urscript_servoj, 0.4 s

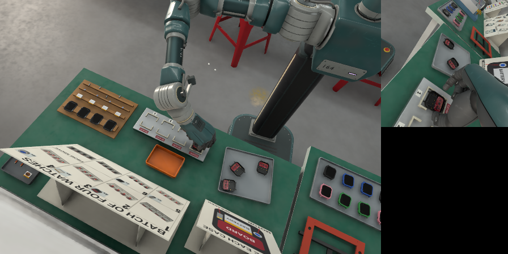R joints 104 88 -119 102 -54 64 98, 401 -344 45, 3 1 -100, 14 99 1, 29, tips 15 16 124, 14 77 126, 6 43 74, -10 41 64, -21 38 58. Torso joints 630. Base. Camera 793 -331 827, -48 -6 -87, -29 95 9
servoj([1.8211, 1.5400, -2.0778, 1.7853, -0.9503, 1.1120, 1.7147])
rq_move(178)
set_thumb([0.015, 0.016, 0.124])
set_index([0.014, 0.077, 0.126])
set_middle([0.006, 0.043, 0.074])
set_ring([-0.010, 0.041, 0.064])
set_little([-0.021, 0.038, 0.058])
set_torso([0.630])
set_base([0.000, 0.000, 0.0000])

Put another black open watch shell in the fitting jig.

servoj([1.7952, 1.3711, -2.0486, 1.7645, -0.9007, 1.1978, 1.6016])
set_index([0.014, 0.077, 0.125])
set_ring([-0.010, 0.041, 0.065])
set_little([-0.021, 0.039, 0.059])
set_base([0.000, 0.000, 0.0001])
